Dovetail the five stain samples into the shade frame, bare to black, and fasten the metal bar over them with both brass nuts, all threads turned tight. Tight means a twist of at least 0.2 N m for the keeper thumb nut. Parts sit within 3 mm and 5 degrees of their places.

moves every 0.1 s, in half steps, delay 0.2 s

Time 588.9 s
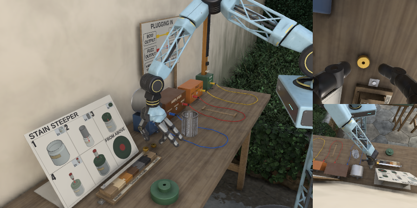C524 R491663512500600499591499459046t500464676i530625657m500533678r470625657e560509550

R499510498
R499510498
R499510498
R500510500
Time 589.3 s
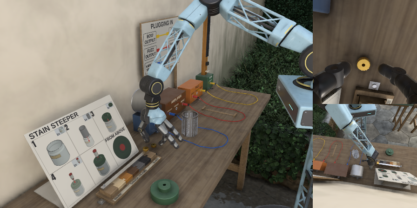C524 R491666512501600500591499460046t500464676i530625657m500533678r470625657e559510550

R499510498
R498510501
R498510501
R500510500
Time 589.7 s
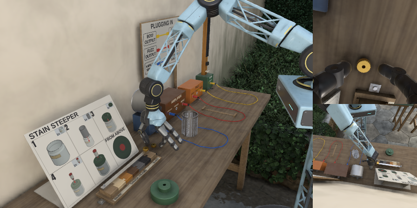C524 R491668512501600500591499459046t500464676i530625657m500533678r470625657e558512550

R500508500
R500504500
R500500500
hold
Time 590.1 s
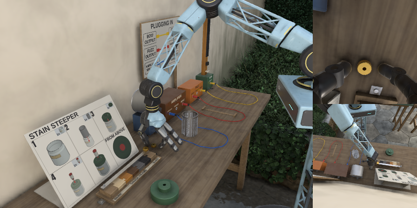C524 R490670512501600500591499459045t500465675i530625657m500533678r470625657e557513549

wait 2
Rt500500501
hold
Rt500503500m500497500
Rt500505500m500496500
Rt500505500
Rt500505500m500496501
